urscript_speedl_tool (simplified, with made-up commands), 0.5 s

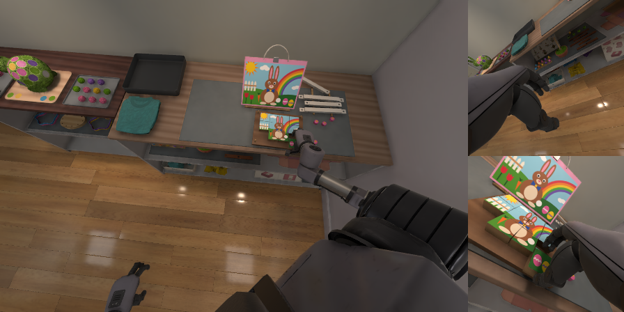R 303 778 378, 4 98 19, 14 -20 97, 60, tips 14 9 124, 24 84 126, 5 84 125, -11 40 61, -27 38 55. L -320 731 -190, 0 100 0, 13 0 -99, 60, tips 15 -9 124, 24 -84 126, 5 -84 126, -11 -40 66, -27 -38 59. Base. Head -39 69. Camera 827, 0 93 36, 100 0 0

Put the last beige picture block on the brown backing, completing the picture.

right: speedl(in_tool([0.000, 0.056, 0.010, -0.03, 0.00, 0.00]), a=5)
right: rq_move(95)
right: set_thumb([0.002, 0.001, 0.000])
right: set_index([0.000, 0.000, 0.000])
right: set_middle([0.000, 0.000, 0.000])
right: set_ring([0.001, 0.002, 0.006])
right: set_little([-0.001, 0.002, 0.004])
left: speedl(in_tool([0.000, 0.000, 0.000, 0.00, 0.00, 0.00]), a=5)
left: rq_move(96)
left: set_thumb([0.000, 0.000, 0.000])
left: set_index([0.000, 0.000, 0.000])
left: set_middle([0.000, 0.000, 0.000])
left: set_ring([0.000, 0.000, 0.000])
left: set_little([0.000, 0.000, 0.000])
set_base([0.000, 0.000, 0.000])
set_head([0.00, 0.00])
